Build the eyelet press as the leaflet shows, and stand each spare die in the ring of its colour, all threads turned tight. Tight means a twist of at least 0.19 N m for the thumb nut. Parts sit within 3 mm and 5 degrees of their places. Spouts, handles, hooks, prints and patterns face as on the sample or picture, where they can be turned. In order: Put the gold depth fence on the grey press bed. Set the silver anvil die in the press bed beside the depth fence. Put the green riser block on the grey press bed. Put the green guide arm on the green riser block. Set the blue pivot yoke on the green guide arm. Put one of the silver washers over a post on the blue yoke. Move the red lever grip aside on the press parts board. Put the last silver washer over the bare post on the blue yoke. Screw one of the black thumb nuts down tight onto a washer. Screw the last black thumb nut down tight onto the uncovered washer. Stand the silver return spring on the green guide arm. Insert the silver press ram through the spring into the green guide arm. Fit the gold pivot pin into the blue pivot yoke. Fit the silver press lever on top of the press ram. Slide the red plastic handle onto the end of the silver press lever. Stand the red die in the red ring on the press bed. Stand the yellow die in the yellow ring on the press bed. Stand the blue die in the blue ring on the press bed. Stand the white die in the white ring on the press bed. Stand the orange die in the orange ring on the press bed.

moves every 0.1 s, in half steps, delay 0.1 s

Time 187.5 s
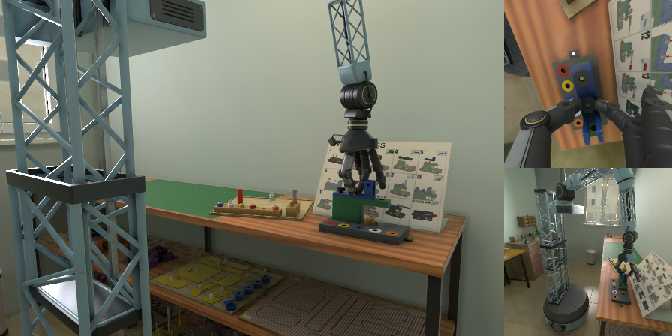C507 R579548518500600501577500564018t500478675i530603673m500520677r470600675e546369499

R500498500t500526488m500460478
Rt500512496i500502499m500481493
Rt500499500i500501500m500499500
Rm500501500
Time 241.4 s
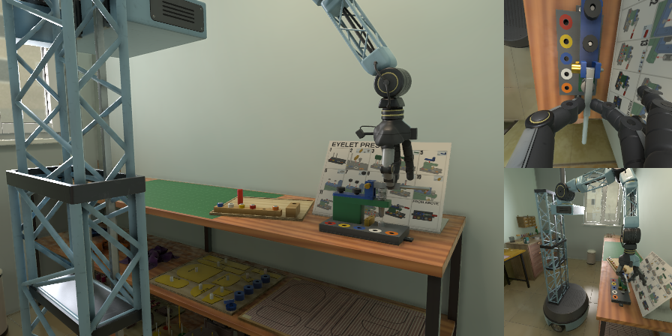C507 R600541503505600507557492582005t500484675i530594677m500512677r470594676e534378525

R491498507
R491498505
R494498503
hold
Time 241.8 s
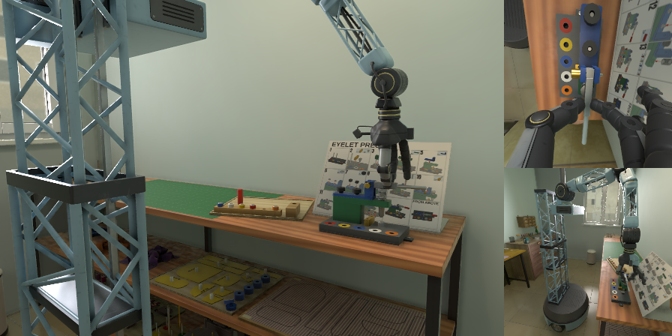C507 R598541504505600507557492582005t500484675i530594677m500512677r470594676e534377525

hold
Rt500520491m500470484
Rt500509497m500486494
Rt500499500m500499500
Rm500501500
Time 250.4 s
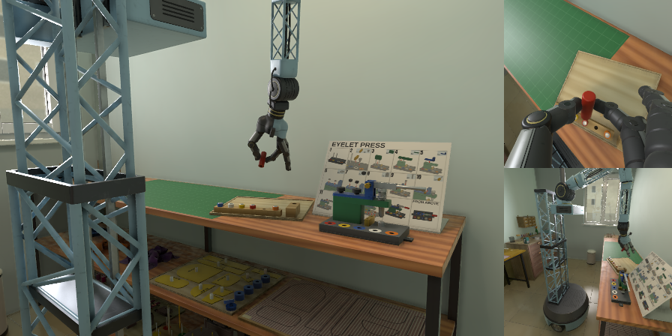C507 R510529583476587542597525504013t500480675i530596676m500517677r470600675e521355530

R533472478479518508500r500498501
R536476472477518507500r500497501
R542476467475520509500
R554484456471526509500
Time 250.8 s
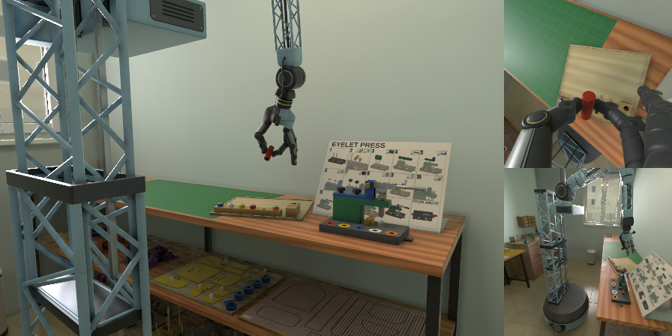C507 R517522577475592530594530485013t500480675i530594677m500517677r470596676e510346536

R569490446469532508500
R578496439467534510500
R582500435466534514500e477542544
R585502431468536516500e496554536
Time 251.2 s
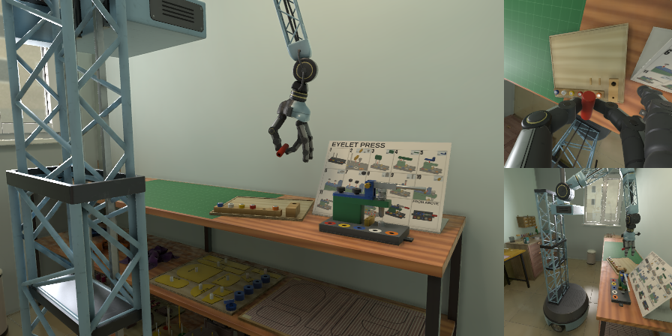C507 R532520565473595515585531458013t500480675i530594677m500517677r470594676e503350544

R589502430470536515500
R594502424472538515500
R596502419474542515500
R599502415476544515500
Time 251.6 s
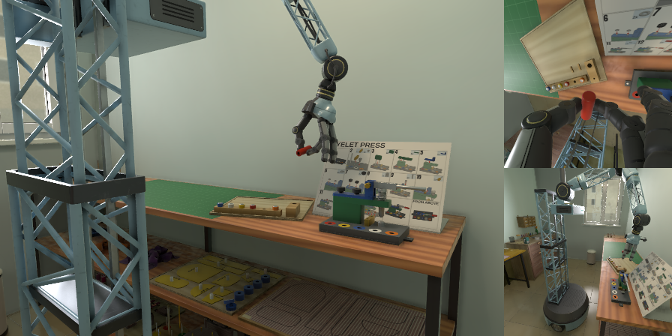C507 R548520552466594504569528434013t500480675i530594677m500517677r470594676e507359546

R601500413478544516500e568566466
R603500412482544514500e574564452
R601502413486546512500e580562439
R601502411493548511500e581554425
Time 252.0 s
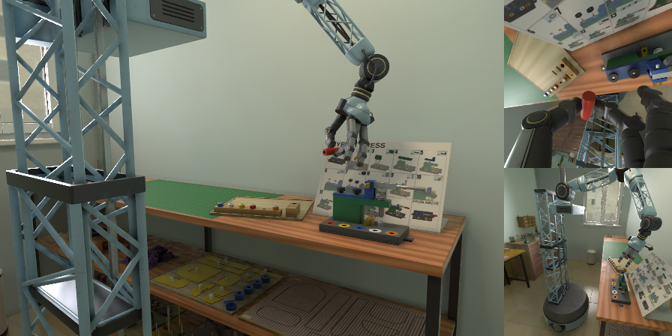C507 R571520532455589503537521409013t500480675i530594677m500517677r470594676e525376536

R601500411497548508500e580550417
R601500409499546506500
R597504411502546502500
R597510411506546501500
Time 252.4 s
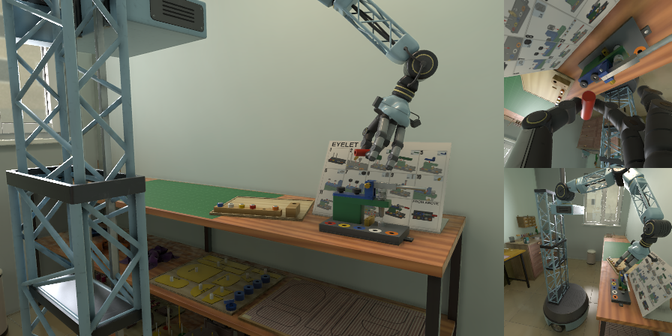C507 R590520516452587514507519402013t500480675i530594677m500517677r470594676e538383522

R597516411510546497500
R595526411515546492500e554536386
R593530414518546486500e545532389
R586536420518544484500e537532392
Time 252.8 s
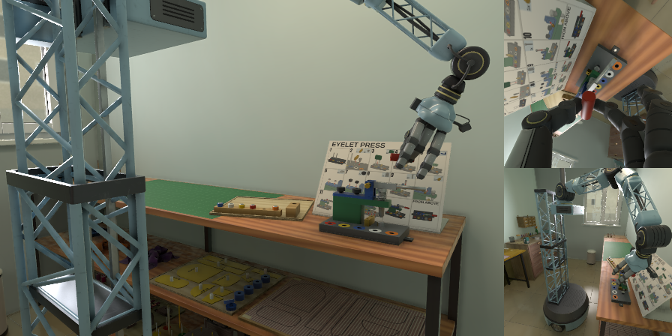C507 R613524495463586536471527408013t500480675i530594677m500517677r470595676e553394493

R579540427516540484500e530538403
R561552443512532485500e521544424
R538558464507522489500
R514558488505512493500
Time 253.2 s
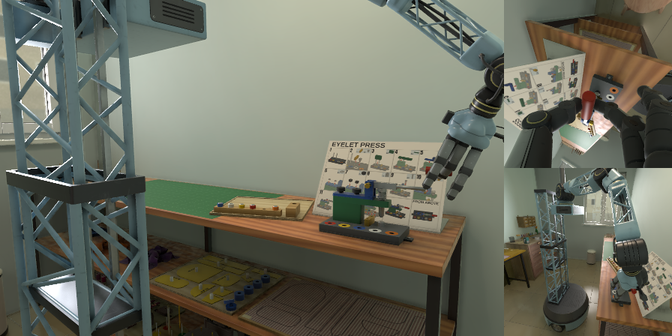C507 R628534481482584552452539421013t500480675i530594677m500517677r470595676e557403475

R498552500
R491534505
R491518505
hold
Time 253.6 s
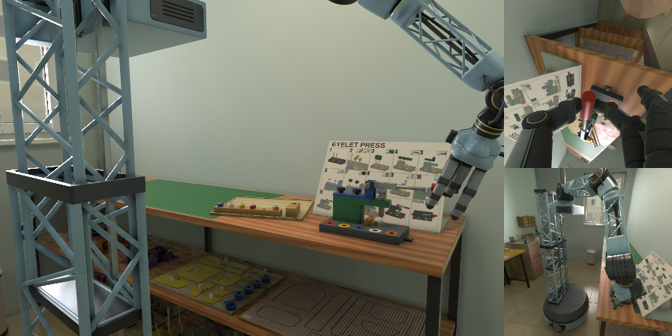C507 R629543481485583554450541424013t500480675i530594677m500517677r470595676e558408473

hold
hold
hold
hold
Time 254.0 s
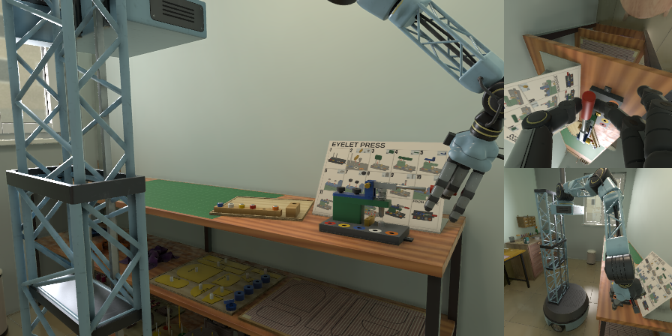C507 R628543481486583554450541424013t500480675i530594677m500517677r470595676e558408474

hold
R498500502
R497502506500500502500
R495502507
R495502505502502502500
R493500505
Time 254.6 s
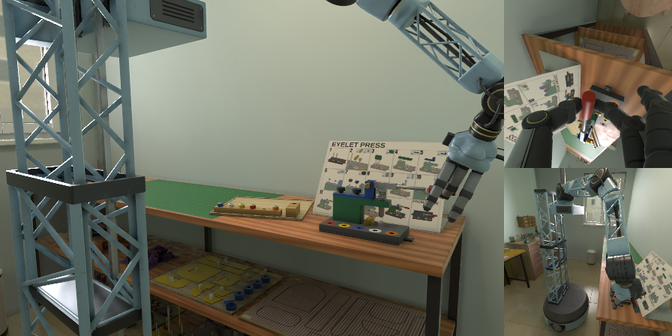C507 R628544482485583554450540424013t500480675i530594677m500517677r470595676e557408474

R491500505
R491500507
R491500507
R491500507
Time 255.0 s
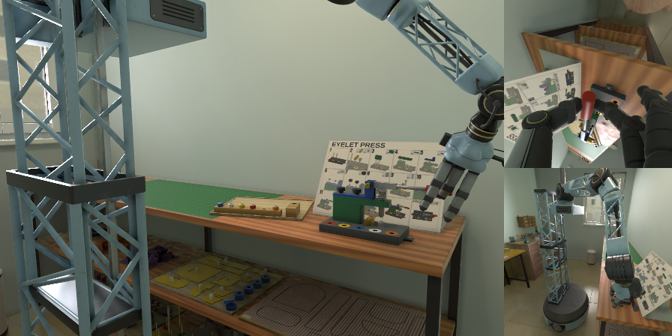C507 R626544483485582555449541424013t500480675i530594677m500517677r470595676e557407475

R491500507e498500516
R493500505e501498512
Re500500504
hold
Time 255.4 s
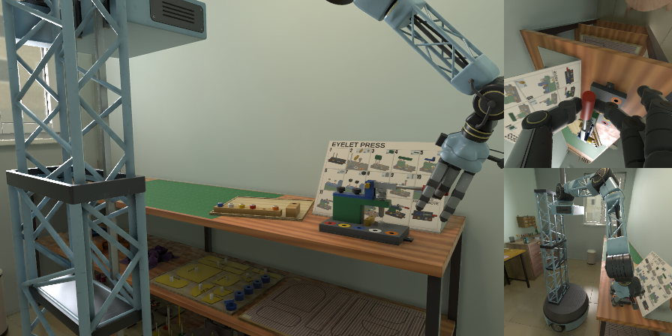C507 R624544485485583554449541424013t500480675i530594677m500517677r470595676e557406477

hold
hold
hold
hold
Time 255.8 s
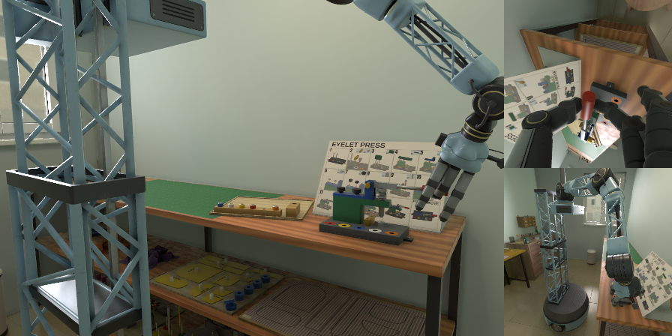C507 R624544484485583555449541424013t500480675i530594677m500517677r470595676e557406477

R491500507
R480500514
R467498524
R460498530
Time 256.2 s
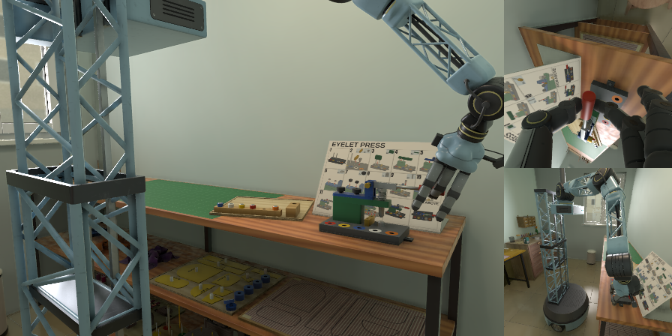C507 R621544487485582555449541425013t500480675i530594677m500517677r470595676e557403480

R465498526
R474500519
R484498512
R491500507
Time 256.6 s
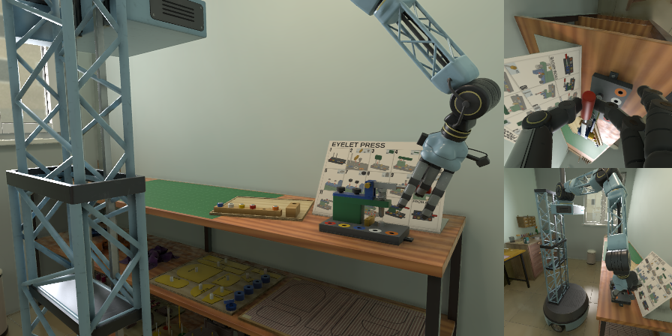C507 R615544491485583555449541424013t500480675i530594677m500517677r470595676e556399484

R496500504
hold
hold
Rt500515494m500475489
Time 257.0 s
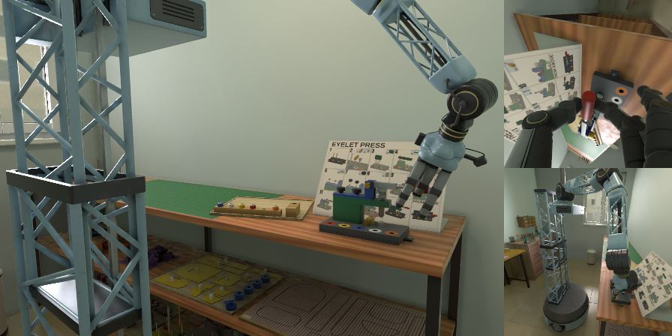C507 R615544492485583554449541424013t500480675i530594677m500517678r470595676e556399484

R498498500t500501500m500499500
Rt500499500m500501500
hold
Rt500499499
Rm500500499
Rt500495500i500502499m500504500r500502499
Rt500493501i500516491m500507500r500514492
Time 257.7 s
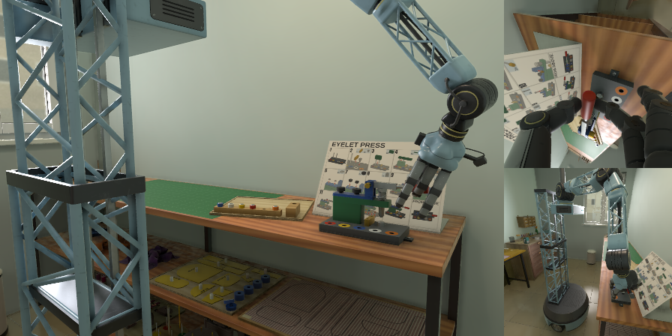C507 R615544492485583555449541424020t500477675i530595677m500520678r470595676e556399484

Rt500493501i500517491m500507500r500520489
R500498500t500497501i500516490m500504500r500518490
R500492500i500516489m500501500r500513491
R500484500t500501500i500513490r500511491
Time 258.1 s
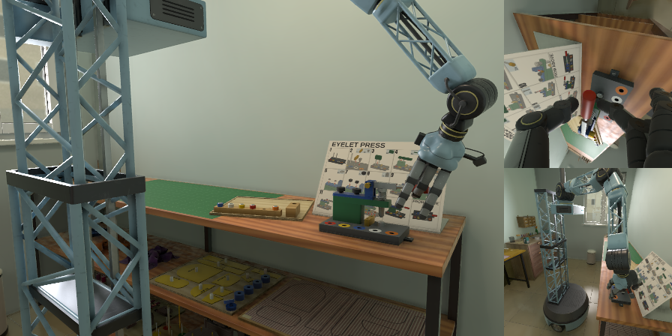C507 R615543492485583555449541424032t500471676i530612667m500526678r470614665e555399484

R500482500i500510492r500509493
R500484500
Ri500504496
R500500500
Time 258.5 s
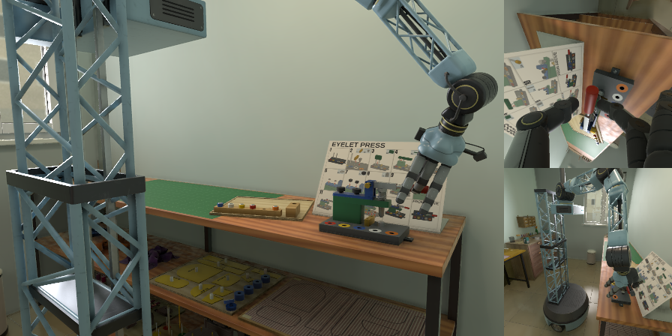C507 R615540492485583555449541424031t500472676i530622659m500526678r470625657e555396484

hold
Ri500504496
Rr500500499
Ri500503497
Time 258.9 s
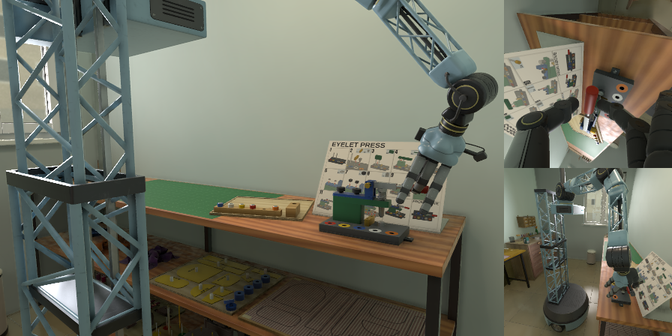C507 R615541492485583554449541424031t500472676i530622660m500526678r470624657e555396484

Ri500504496r500501499
Rt500491504m500509503r500503497
Rt500470507m500530506r500503497
Rt500449504m500546504r500505496
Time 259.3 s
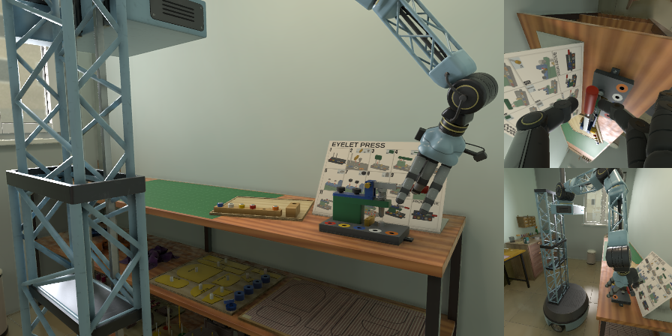C507 R615541492485583555449541424039t500468678i530621660m500531680r470621660e555396484

Rt500445497i500503497m500550498r500503497
Rt500461494m500538494
Rt500478494r500504496
Rt500490496i500503497r500503497
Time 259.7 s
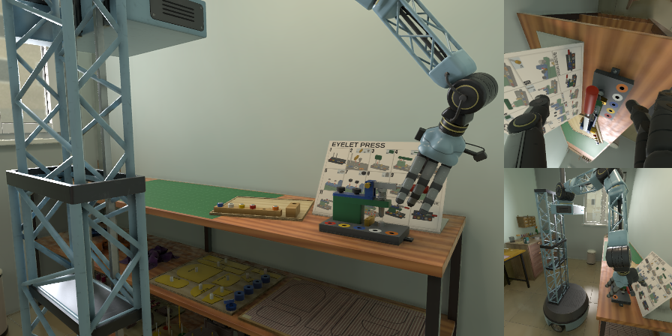C507 R615540492485583554449541424152t500412678i530621661m500588679r470620661e555396484

hold
hold
R496494504500498500500i500503497r500503497e495494511
R491486507498494500500t500501500i500505495m500499500r500505495e494488517
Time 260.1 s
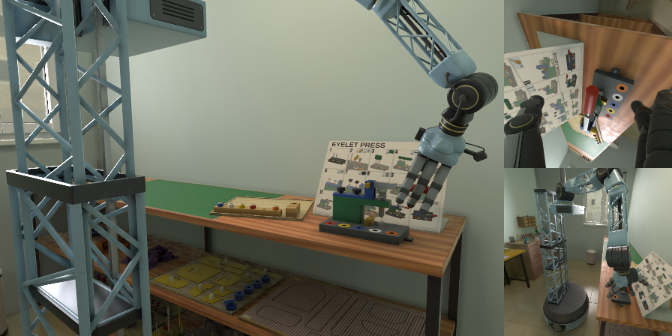C507 R614540492485583554449541424152t500408676i530620662m500590678r470619662e555396484

R480476516498488500500t500505500m500495500e491480529
R467470522496480500500t500508500m500492500e487472539
R454468533494472499500t500510500m500490500e482464548
R443470540492466501500t500510499m500490499
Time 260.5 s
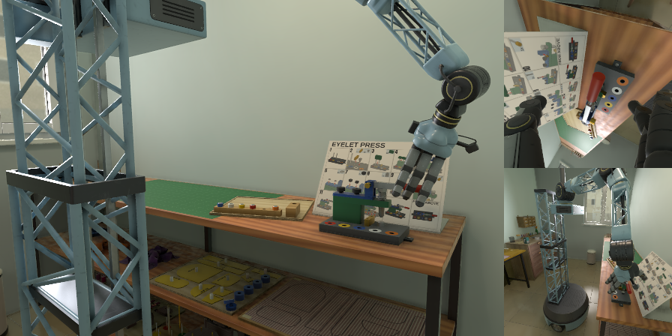C507 R608535496479584550460539417142t500416676i530619662m500582679r470619662e552390493

R439472543492462501500t500509499m500490499
R439472543492462499500t500507500m500490500
R437476543494462499500t500506500m500490500
R434480545494462499500t500506500m500489500e462472570
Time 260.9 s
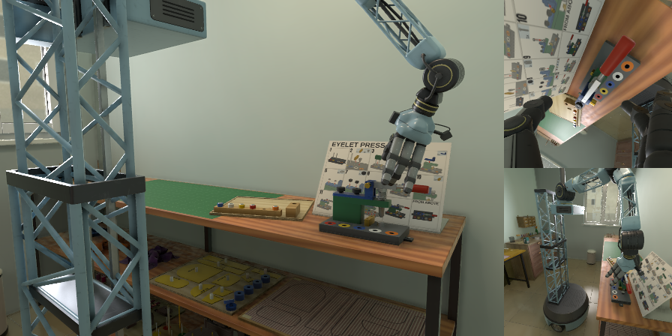C507 R595529504468587538484535408120t500425676i530619662m500569678r470619662e546381505

R434488545492462499500t500507500m500488500
R434494547492462497500t500508500m500488500
R434498547492462497500t500508500m500488500
R432498546494462497500t500509500m500489500
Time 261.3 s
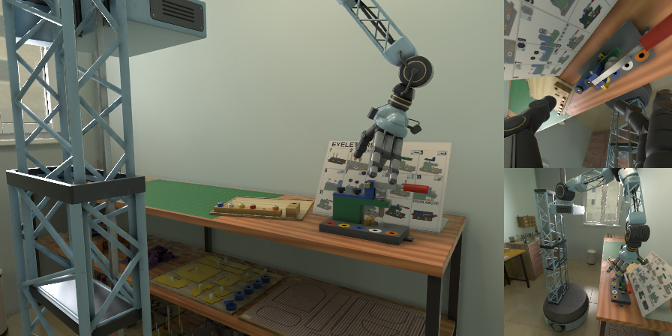C507 R582527512462589526508531405101t500432676i530619662m500556678r470619662e540377516

R432498544495462495500t500509499m500489495e450482565
R432500544495462495500t500509500m500488490e444484568
R432498546495462495500t500509500m500489486
R432500546495462495500t500510500m500490487
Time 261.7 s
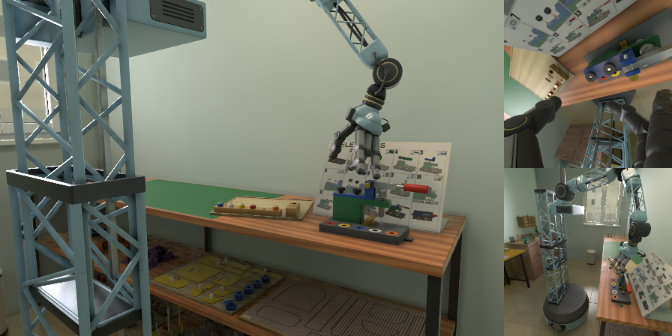C507 R566527523460591510538526411073t500442676i530619662m500539669r470619662e526372533

R430500546495462493500t500510499m500490492
R430500544497462494500t500510494m500490496
R430498546497462494500t500510490m500497499
R430500544497462494500t500511485m500497499e427484556
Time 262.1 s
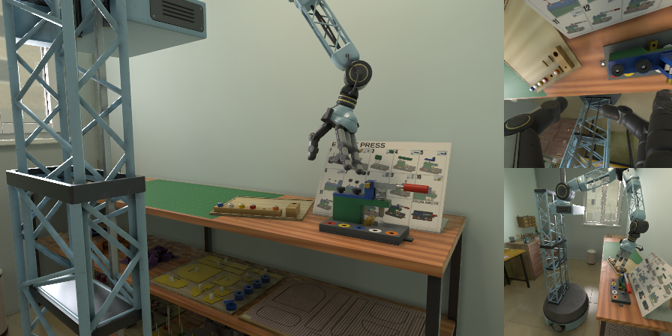C507 R554527530463593498559522423052t500453673i530619662m500529661r470619662e516368542

R430498544497462494500t500510487m500498500
R430498546497462494500t500510491
R430500544499462494500t500508496m500498500
R431502542499462494500t500505500m500499500
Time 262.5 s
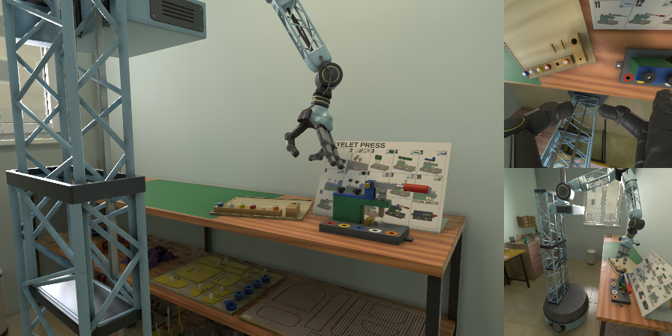C507 R539527540470595487580517442037t500467658i530619662m500527660r470619662e501364553

R431502542501462492500t500499503i500504496m500491497r500504496
R430504544501462492500t500502501i500503497m500499500r500503497
R435514539501464494500m500501500e430498534
R441526535501462494500t500503499i500503497r500503497
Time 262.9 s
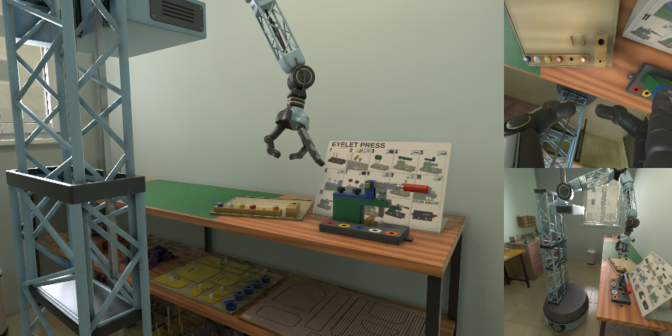C507 R525528549480596481593513467030t500469659i530618663m500523659r470617663e486360560

R448542532501462494500t500502499i500503497
R452554529503462492500
R455560527505462493500i500505496
R455560527505462493500i500506495r500506495
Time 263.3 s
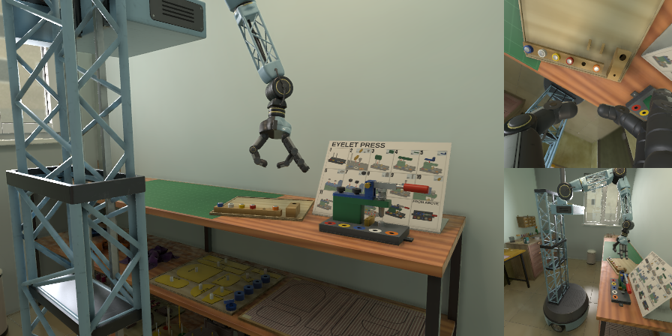C507 R514538555490597478599508494031t500471658i530615665m500526660r470615665e475364566

R455560527505462495500
R455560527505462495500i500505496
R457562523507464495500i500505496r500505496
R457562523507466495500i500505496r500505496
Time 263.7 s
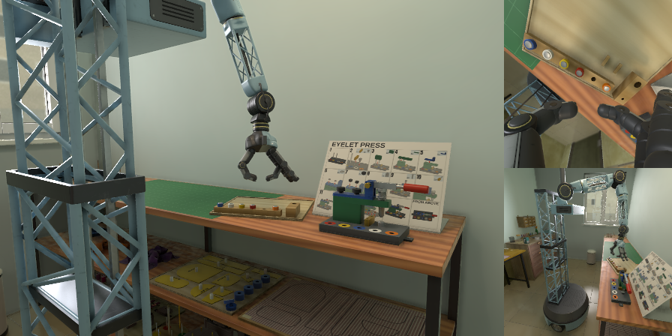C507 R505550561500598479597504522031t500471658i530620661m500526660r470618663e469372571

R464558518504470496500i500503497r500505496
R474552515504478496500r500504496
R485542508504488498500r500503497
R494528503502494500500
